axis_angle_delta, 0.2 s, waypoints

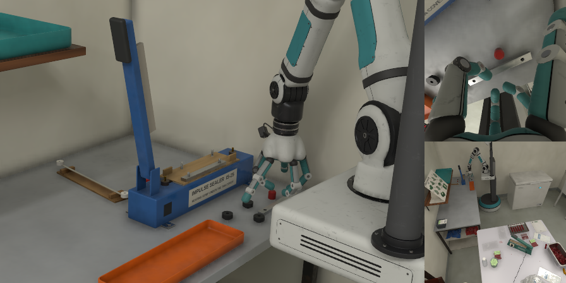R 414 -181 837, 0 0 -100, -97 -22 0, 29, tips 0 -23 133, 112 -36 130, 13 18 133, -13 18 133, -112 -37 129. Base. Camera -454 1107 1498, 61 -72 -33, -75 -66 5

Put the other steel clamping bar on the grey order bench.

position: 0.5 0.4 3.4; rotation: 0.00 0.00 1.00 23.9; gripper: 2.8; thumb: 0.0 0.0 0.0; index: 0.2 0.0 -0.2; middle: 0.0 0.0 0.0; ring: 0.1 0.0 0.0; little: -0.1 -0.1 -0.1
base: 0.0 0.0 0.0
